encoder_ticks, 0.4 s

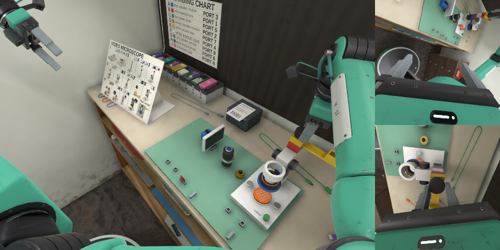R joints 118 64 -103 76 -78 102 -75, 605 -533 271, 2 6 -100, 100 -4 2, 33. L joints 104 57 -57 122 -55 80 -110, 405 145 407, 13 -64 -76, -17 -77 62, 110. Torso joints 587. Camera 132 -470 651, 62 40 -68, 52 -85 -3
3393,2775,873,2917,1160,3214,1199,33,3233,2701,1398,3441,1427,2963,798,110,587

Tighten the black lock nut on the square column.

3411,2794,859,2958,1148,3189,1786,28,3233,2701,1398,3441,1427,2963,798,110,586
